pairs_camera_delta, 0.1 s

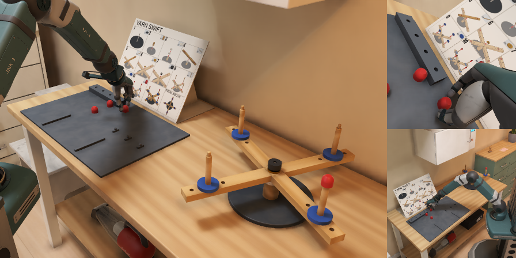R -249 -86 1405, -1 87 50, 37 -46 81, 17, tips 15 24 124, 15 69 126, 7 44 74. Base. Camera 655, 1 -87 -49

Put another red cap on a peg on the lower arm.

position x=+0 y=+8 z=+5 rotation rx=+0.1 ry=+0.0 rz=+0.0 grip=+1 thumb thumb_x=+0 thumb_y=+0 thumb_z=+0 index index_x=+0 index_y=+0 index_z=+0 middle middle_x=+0 middle_y=+0 middle_z=+0
